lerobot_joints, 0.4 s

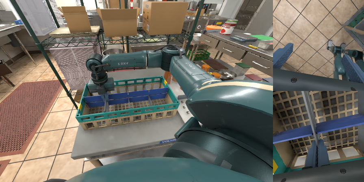R joints 86 39 -90 94 -93 87 85, 491 -172 115, 0 0 -100, -50 -87 0, 2. L joints 114 83 -96 106 -82 106 -155, 374 433 257, 0 0 -100, 0 -100 0, 110. Torso joints 433. Base. Head -40 42. Camera 94 -53 517, 57 -48 -67, -64 -77 0
{"right_j1.pos": 85.5, "right_j2.pos": 38.7, "right_j3.pos": -89.9, "right_j4.pos": 93.6, "right_j5.pos": -93.4, "right_j6.pos": 87.5, "right_j7.pos": 85.0, "right_grip.pos": 2, "left_j1.pos": 113.9, "left_j2.pos": 82.8, "left_j3.pos": -96.2, "left_j4.pos": 106.3, "left_j5.pos": -82.0, "left_j6.pos": 105.9, "left_j7.pos": -155.5, "left_grip.pos": 100, "t1.pos": 432.6, "forward.pos": 0.0, "left.pos": 0.0, "turn_left.pos": 0.0, "pan.pos": -39.7, "tilt.pos": 41.9}

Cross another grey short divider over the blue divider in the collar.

{"right_j1.pos": 84.8, "right_j2.pos": 38.6, "right_j3.pos": -90.2, "right_j4.pos": 93.4, "right_j5.pos": -94.0, "right_j6.pos": 86.7, "right_j7.pos": 84.9, "right_grip.pos": 0, "left_j1.pos": 113.9, "left_j2.pos": 82.7, "left_j3.pos": -96.2, "left_j4.pos": 106.2, "left_j5.pos": -82.0, "left_j6.pos": 105.9, "left_j7.pos": -155.5, "left_grip.pos": 100, "t1.pos": 432.6, "forward.pos": 0.0, "left.pos": 0.0, "turn_left.pos": 0.0, "pan.pos": -39.7, "tilt.pos": 41.9}
